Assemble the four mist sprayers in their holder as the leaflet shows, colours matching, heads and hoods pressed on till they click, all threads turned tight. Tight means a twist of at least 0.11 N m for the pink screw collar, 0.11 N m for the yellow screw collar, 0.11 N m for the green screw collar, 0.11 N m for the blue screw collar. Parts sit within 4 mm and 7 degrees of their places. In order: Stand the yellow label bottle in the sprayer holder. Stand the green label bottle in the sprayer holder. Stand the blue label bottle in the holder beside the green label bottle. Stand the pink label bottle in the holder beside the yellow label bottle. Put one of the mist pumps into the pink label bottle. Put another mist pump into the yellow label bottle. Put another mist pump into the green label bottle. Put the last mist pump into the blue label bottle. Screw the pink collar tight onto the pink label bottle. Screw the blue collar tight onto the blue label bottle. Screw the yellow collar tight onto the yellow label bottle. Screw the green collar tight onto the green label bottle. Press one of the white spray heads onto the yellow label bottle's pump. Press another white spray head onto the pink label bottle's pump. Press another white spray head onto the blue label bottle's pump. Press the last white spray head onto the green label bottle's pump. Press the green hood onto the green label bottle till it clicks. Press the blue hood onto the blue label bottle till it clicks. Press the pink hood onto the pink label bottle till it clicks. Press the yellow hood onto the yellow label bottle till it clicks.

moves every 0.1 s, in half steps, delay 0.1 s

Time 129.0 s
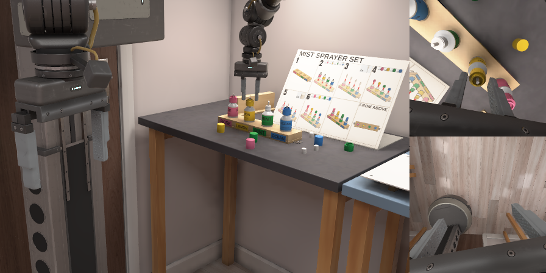C517 R457559393500600500449500414110e407452393 L542587640500600500401500516035e566482597

L499500502500398500465
L500500500500440500500
hold
hold
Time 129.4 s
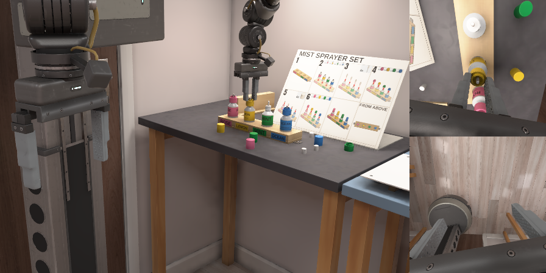C517 R457559393500600500449500414110e407452393 L541587640500600500412500453021e566481598

L500500500500522500500
L500506500500566500500e500508500
L499508502500606500500
L500508500500626500500
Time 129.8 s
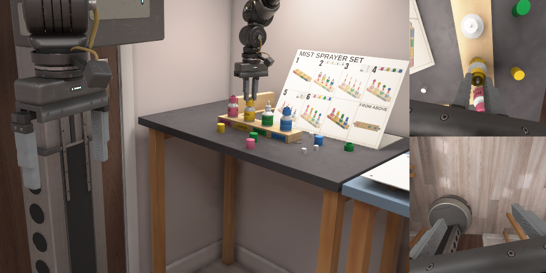C517 R457559393500600500449500414110e407452393 L541587640500600500406500466020e566481598

L500508500500630500500
L500508500500630500500
L499508502500630500500
L499508502500630500500
